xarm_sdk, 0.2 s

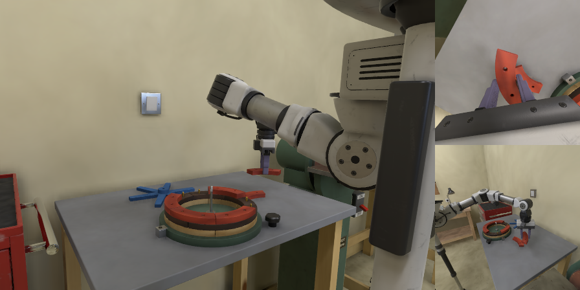R 753 -278 96, 1 0 -100, -83 55 -1, 37. Base. Camera -7 499 351, 80 -58 -15, -59 -81 3
arm.set_servo_cartesian([752.6, -278.1, 96.1, -179.5, 0.2, -123.7])
arm.set_gripper_position(286)
base.move(0.0, 0.0, 0.0)

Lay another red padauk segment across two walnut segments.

arm.set_servo_cartesian([714.3, -227.1, 96.6, -180.0, -0.1, -143.7])
arm.set_gripper_position(0)
base.move(0.2, 0.0, 0.0)
